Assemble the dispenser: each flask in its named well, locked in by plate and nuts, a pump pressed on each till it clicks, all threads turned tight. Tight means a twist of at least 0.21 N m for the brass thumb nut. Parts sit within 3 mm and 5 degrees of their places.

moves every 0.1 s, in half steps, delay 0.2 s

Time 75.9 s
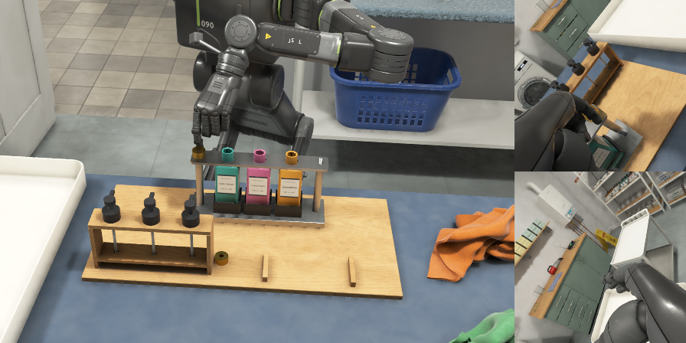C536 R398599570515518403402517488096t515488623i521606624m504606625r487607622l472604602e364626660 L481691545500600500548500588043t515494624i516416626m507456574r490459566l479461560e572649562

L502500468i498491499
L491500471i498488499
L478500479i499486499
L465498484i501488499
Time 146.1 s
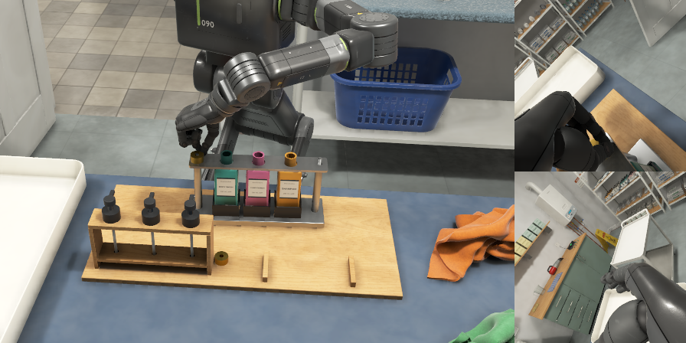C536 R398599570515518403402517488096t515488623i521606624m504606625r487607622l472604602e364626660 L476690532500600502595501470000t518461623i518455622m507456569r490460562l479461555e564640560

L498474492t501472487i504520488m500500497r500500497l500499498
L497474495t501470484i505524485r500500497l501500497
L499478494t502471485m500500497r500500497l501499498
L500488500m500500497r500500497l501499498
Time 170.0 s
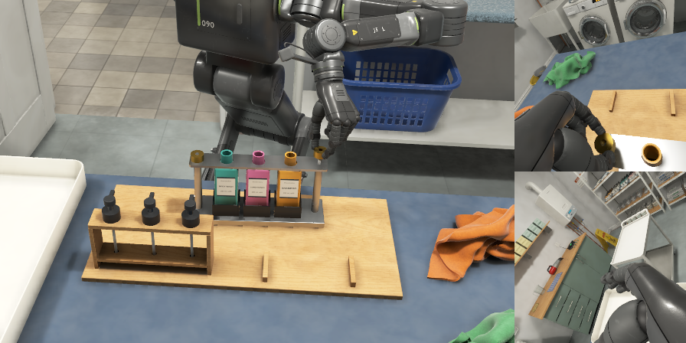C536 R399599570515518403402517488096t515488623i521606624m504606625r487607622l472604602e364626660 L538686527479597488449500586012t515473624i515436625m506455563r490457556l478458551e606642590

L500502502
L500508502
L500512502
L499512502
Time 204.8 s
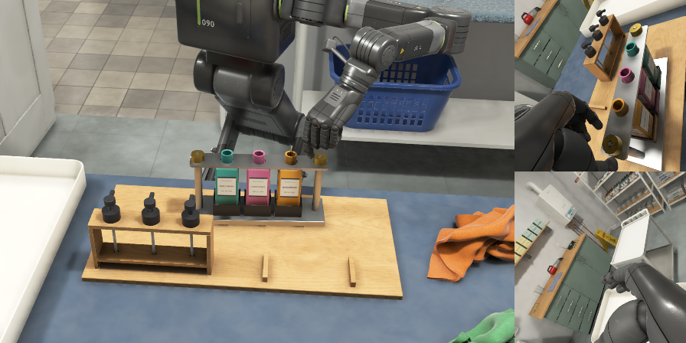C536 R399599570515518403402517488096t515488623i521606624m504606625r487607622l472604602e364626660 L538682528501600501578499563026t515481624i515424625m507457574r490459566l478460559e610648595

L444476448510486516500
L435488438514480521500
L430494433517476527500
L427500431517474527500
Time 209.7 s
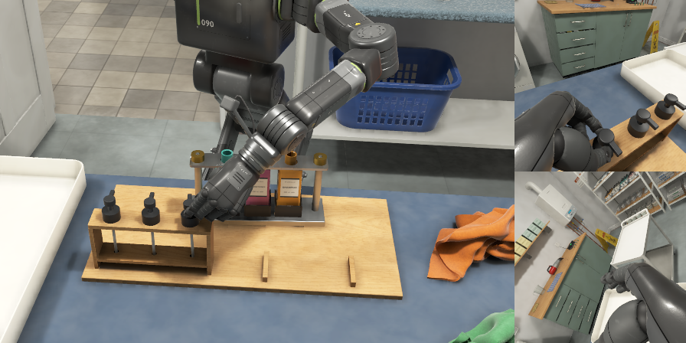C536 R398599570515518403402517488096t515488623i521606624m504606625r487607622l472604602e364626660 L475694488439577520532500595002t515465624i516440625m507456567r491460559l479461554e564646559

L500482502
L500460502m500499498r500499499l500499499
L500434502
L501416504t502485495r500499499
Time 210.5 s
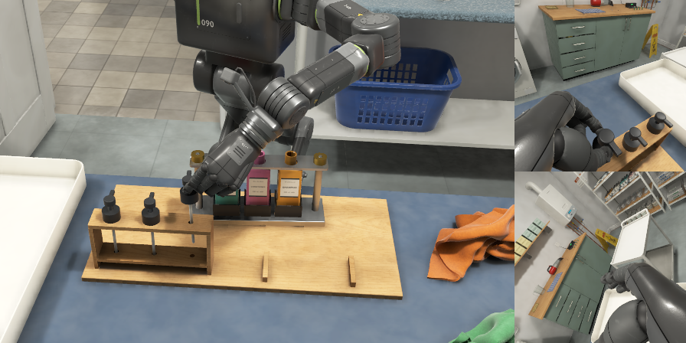C536 R398599570515518403402517488096t515488623i521606624m504606625r487607622l472604602e364626660 L475677488439577520532500595002t515465624i516441625m507455562r490458557l478459551e565639560

L510444533i503517494e522470515
L520450557502502501500
L532452581t502482493
L538460596502504501500t502481493i503518493
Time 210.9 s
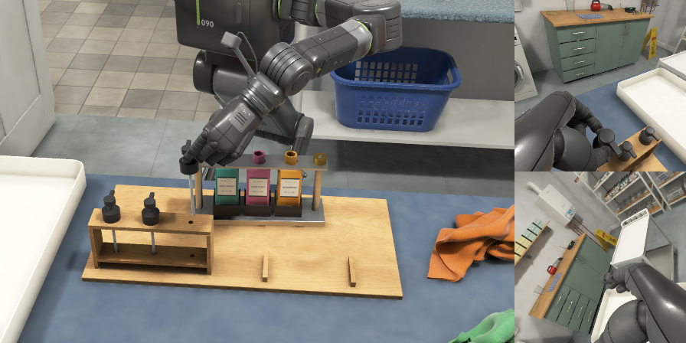C536 R398599569515518403402517488096t515488623i521606624m504606625r487607622l472604602e364626660 L476663490439577520532500595002t515465624i516441625m507455562r490457556l478458551e566632562

L541466605503504503500t502480492i503519492e580488550
L539472608503504503500e579496553
L538482602503504503500e570504551
L534488595502504501500
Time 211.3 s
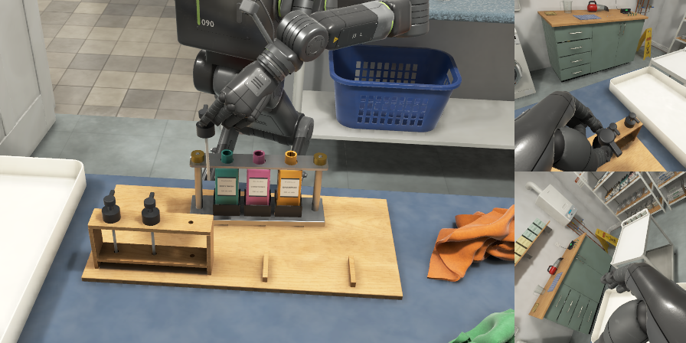C536 R398599570515518403402517488096t515488623i521606624m504606625r487607622l472604602e364626660 L484654511438575522533499594002t515465624i516441625m507455562r490457556l478458551e586628573

L526500572
L515508546502504500500
L507508521
hold
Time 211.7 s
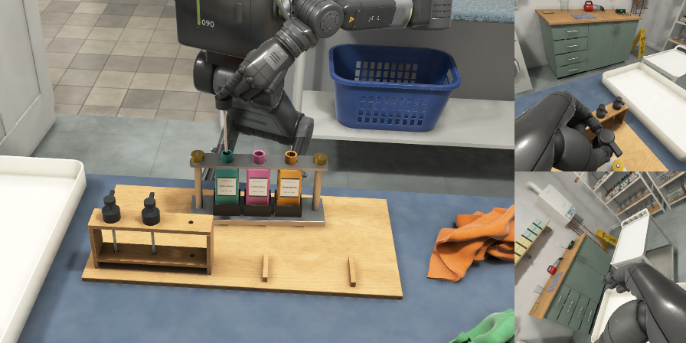C536 R399599570515518403402517488096t515488623i521606624m504606625r487607622l472604602e364626660 L490652526438574524535499594002t515465624i516441625m507455562r490457556l478458551e595630580

L499498502
hold
hold
L500504502503498503500
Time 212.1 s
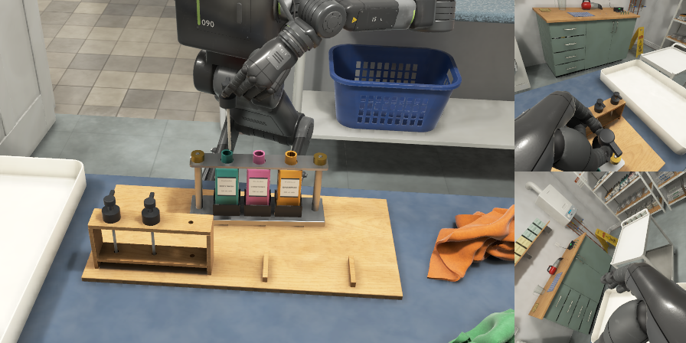C536 R398599570515518403402517488096t515488623i521606624m504606625r487607622l472604602e364626660 L491653529438574525536498593002t515465624i516441625m507455562r490457556l478458551e596631581

L502512500504496507500
L502526500504496507500
L502540500503498505500
L500558502
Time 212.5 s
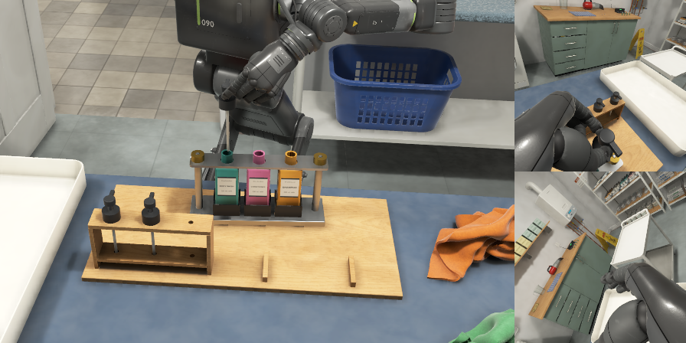C536 R398599570515518403402517488096t515488623i521606624m504606625r487607622l472604602e364626660 L491655529435572526534498594002t515465624i516441625m507455562r490457556l478458551e597632581

L500576502
L499584502t504480493
L499580502e499514496
L500562502
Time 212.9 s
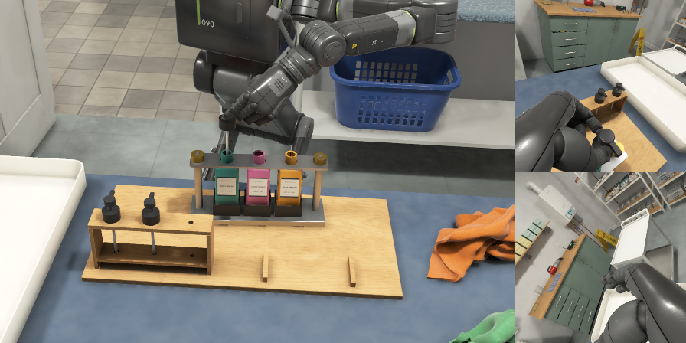C536 R399599570515518403402517488096t515488623i521606624m504606625r487607622l472604602e364626660 L491670529434570526534497594002t515465624i516441625m507455562r490457556l478458551e598638581

L500540502
L500520502
hold
hold
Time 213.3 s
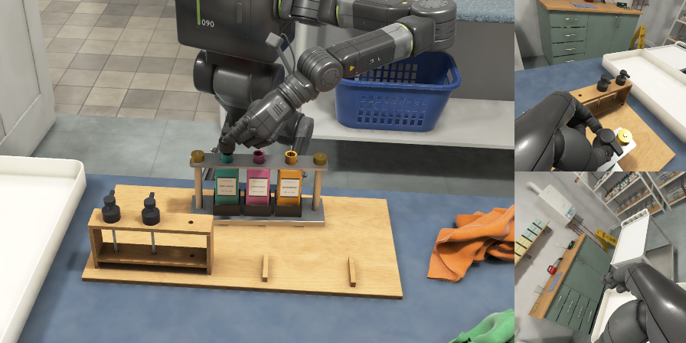C536 R399599570515518403402517488096t515488623i521606624m504606625r487607622l472604602e364626660 L492681529434570526534497594002t516465624i516441625m507455562r490457556l478458551e598640581

hold
L500500500496504501500
L500502498494508501500
L500510498496508501500
L498516500498506500500
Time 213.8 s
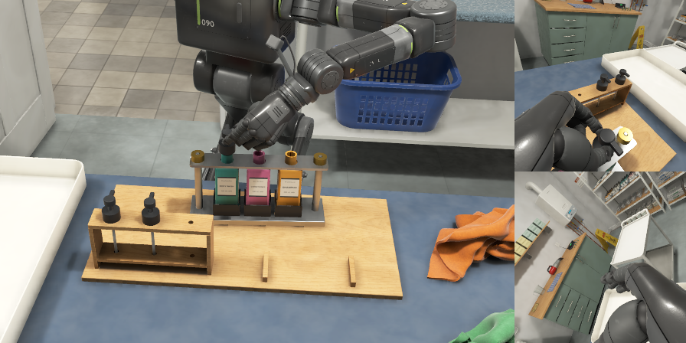C536 R398599570515518403402517488096t515488623i521606624m504606625r487607622l472604602e364626660 L492681529434571527536499593002t516465624i516441625m507455562r490457556l478458551e598640581

L499522502
L500522502
L500520502
L500520502
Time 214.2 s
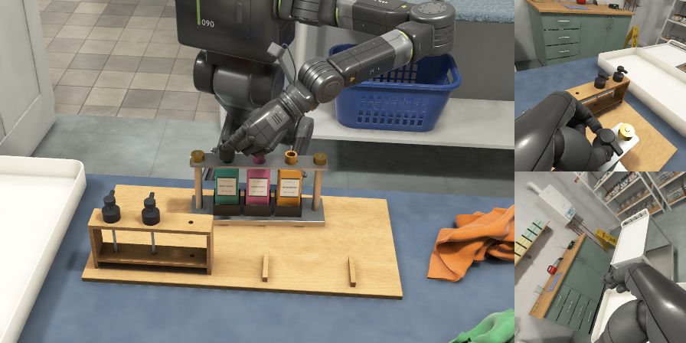C536 R398599570515518403402517488096t515488623i521606624m504606625r487607622l472604602e364626660 L491685528435571528539500592002t516465624i516441625m507455562r490457556l478458551e598642580

L500524502
L500528502t500480492i503517493
L500528502
hold
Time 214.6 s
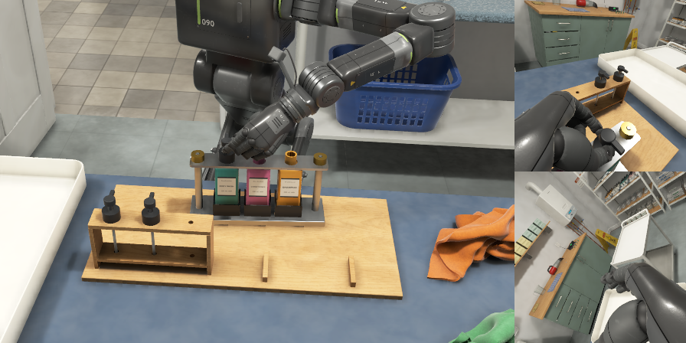C536 R399599570515517403402517488096t515488623i521606624m504606625r487607622l472604602e364626660 L491686528434570527539502592002t518465624i516442624m507455562r490457556l478458551e598643580

L499522502
L499514502
L499510502
L499504502
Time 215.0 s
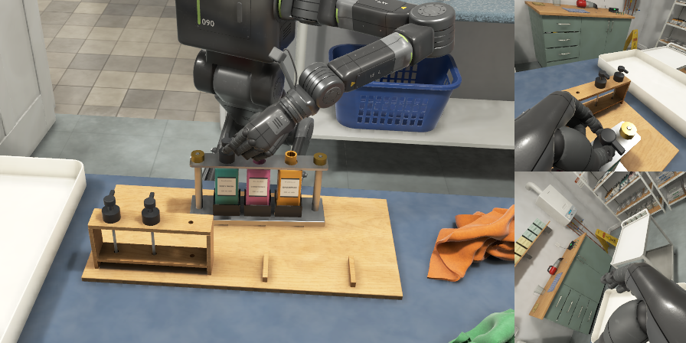C536 R399599570515518403402517488096t515488623i521606624m504606625r487607622l472604602e364626660 L491686528434570526539502592002t518466624i516442624m507455562r490457556l478458551e598643580

hold
hold
hold
Lt500489497i501509497
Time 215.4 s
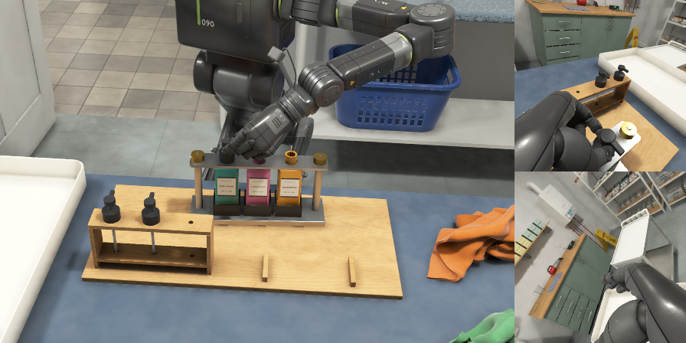C536 R399599570515518403402517488096t515488623i521606624m504606625r487607622l472604602e364626660 L491686528434570527539501592002t517465624i516442624m507455562r490457556l478458551e598643580

L499502502t501500500i500501500
Lt500501500i500499500
L499500502t500501500i500498500
Lt501501499i500497500
L502496501t500502499i499496500
L512486497t499510500i499488501m500501504r500502504l501502502
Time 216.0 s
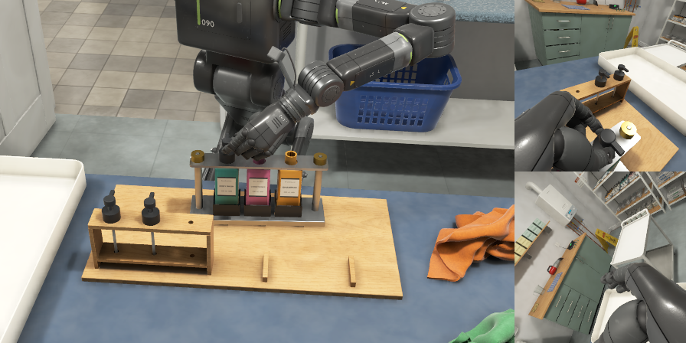C536 R399599570515518403402517488096t515488623i521606624m504606625r487607622l472604602e364626660 L491686528435570528539500592005t517468624i516440624m507455562r490457556l478458551e598643580

L523474492t499514500i499481501r500501503l500501503
L536462487i500487501m499501508r500502507l501502505
L541454482t499506500i500495500m499501507r500500504l500501503
L525458469i500501500m499500506r500500504
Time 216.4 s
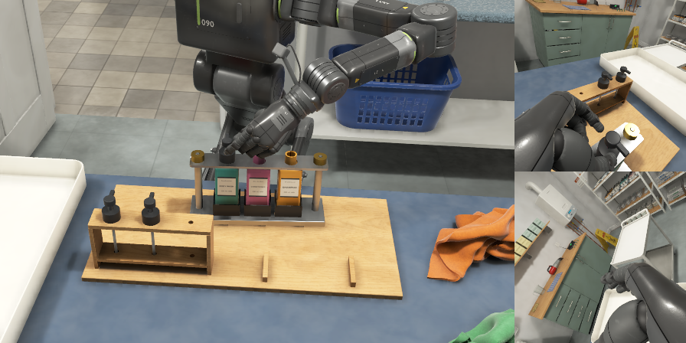C536 R398599570515518403402517488096t515488623i521606624m504606625r487607622l472604602e364626660 L495683527435571528539500592023t516478624i515426625m507456566r490458559l478459553e599643581

L501468454500500498500m500500504r500500502l500500502e479480481
L468484436499498496500r500500502e449472453
L443494421499496494500r500500502e429474439
L427506415497496495500r500500502l500500502e410482430
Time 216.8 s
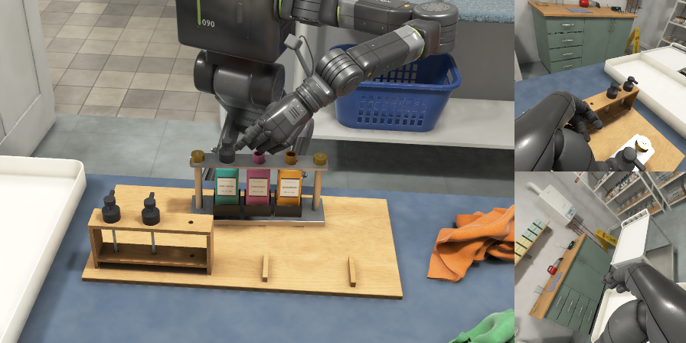C536 R399599570515518403402517488096t515488623i521606624m504606625r487607622l472604602e364626660 L498676519435571527539500592027t515482624i515424625m506457573r490459564l478460557e599642581

L421512415497496495500r500501501e404484435
L418514417497494497500r500501501
L417516422497494497500l501501501
L421522429497494495500
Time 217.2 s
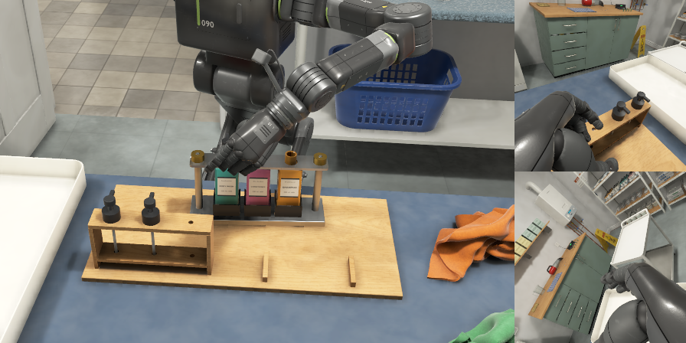C536 R398599569515518403402517488096t515488623i521606624m504606625r487607622l472604602e364626660 L481678500437574525536499593026t515482624i515424625m506457574r490459566l478460559e577637565

L425522440
L442522459497496497500
L461520477
L482510492
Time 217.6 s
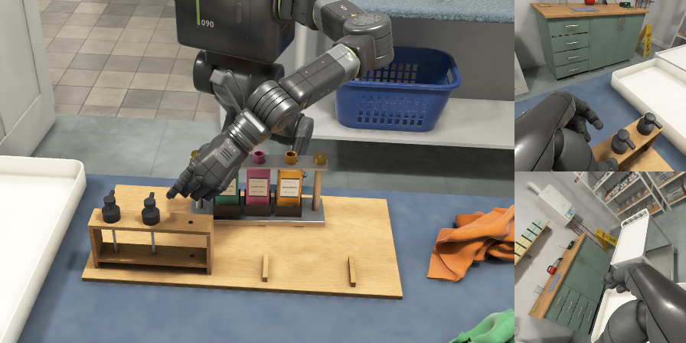C536 R398599569515518403402517488096t515488623i521606624m504606625r487607622l472604602e364626660 L468682488439576523534499594026t515482624i515424625m506457574r490460566l479461560e561640559

L494502500
L502500501
hold
hold
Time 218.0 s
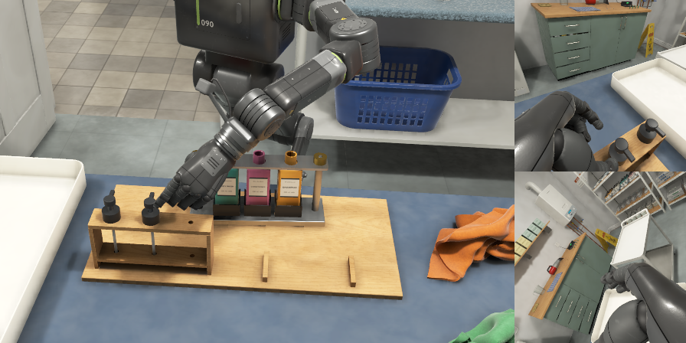C536 R398599570515518403402517488096t515488623i521606624m504606625r487607622l472604602e364626660 L464684486439576522533500594026t515482624i515424625m506457574r490460566l479461560e554642557

hold
L485516508500498500500t500498500i500502500
L470534514t500495500i500504500e481502497
L465540515500498502500i500504500
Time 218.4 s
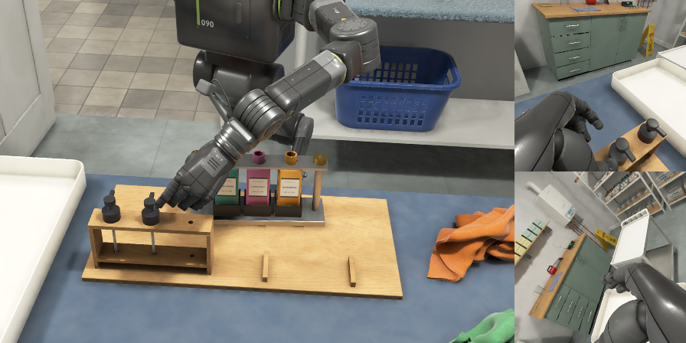C536 R398599570515518403402517488096t515488623i521606624m504606625r487607622l472604602e364626660 L464684486439576522533500594026t515482624i515424625m506457574r490460566l479461560e554642557

L472532511498498500500t500496500i500504500
L482522509498498500500t500496500i500504500
L489512507i500504500
L495504505t500496500i500504500
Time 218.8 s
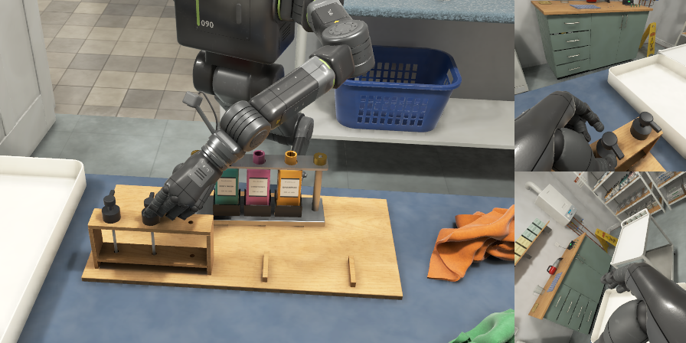C536 R398599570515518403402517488096t515488623i521606624m504606625r487607622l472604602e364626660 L458692488438576520532500595019t515477624i515429625m506457574r490460566l479461560e551644556

Lt500496500i500504500
L500498502i500504500
Lt500496500i500505500
Lt500496500i500505500
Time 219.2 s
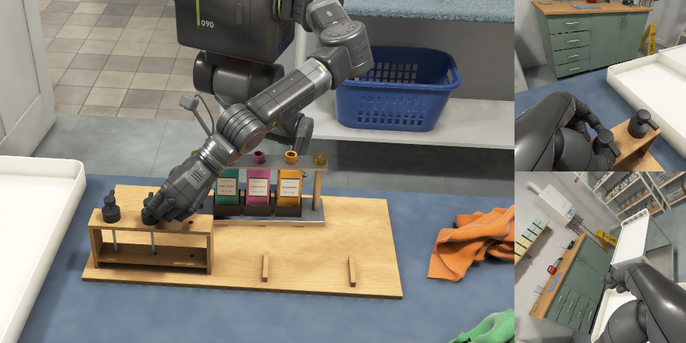C536 R398599570515518403402517488096t515488623i521606624m504606625r487607622l472604602e364626660 L456694489438576520532501595012t515472624i516434625m506457574r490460566l479461560e550644556

Li500505500
Lt499496500i500505500
Lt499496500i500505500
Lt499500500i500501500
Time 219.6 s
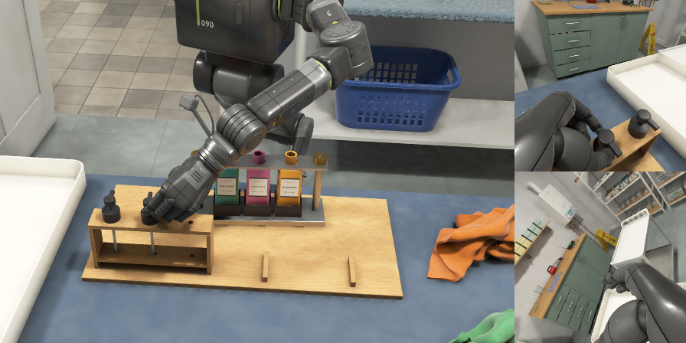C536 R398599570515518403402517488096t515488623i521606624m504606625r487607622l472604602e364626660 L456694489438576520532501595006t515469624i516439626m506457574r490460566l479461560e550644556

Lt501492498i502509497m500500499r500500499l500500499
Lt502484495i503516494m500500497r500500497l500500497
Ll501500497
Lt501484495m500500497r500500497
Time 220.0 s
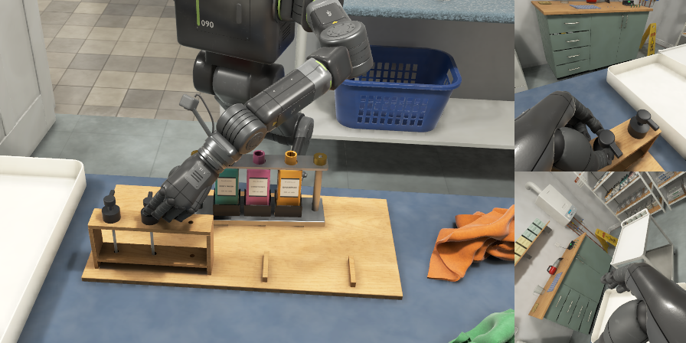C536 R398599570515518403402517488096t515488623i521606624m504606625r487607622l472604602e364626660 L456694489438576520532501595003t515468624i516442625m506457573r490460565l479461559e550644556

Lm500500497r500500497l501499497
Lt501488496i501511496m500500497
Lt501490497i501509497m500500497r500500497
Lm500500497r500500497l500500498
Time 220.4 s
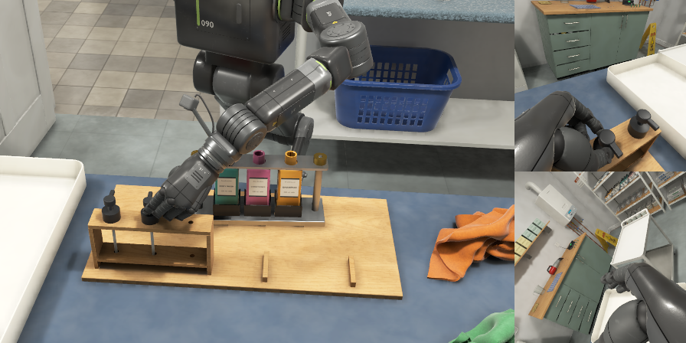C536 R398599570515518403402517488096t515488623i521606624m504606625r487607622l472604602e364626660 L456694489438576520532500595003t515467624i516442625m506457570r490460562l479461555e550644556

Lm500500497l500500498
L502496501m500500497r499499497l500500498
L502482501
L500462502m500499498l500499499
L500436502
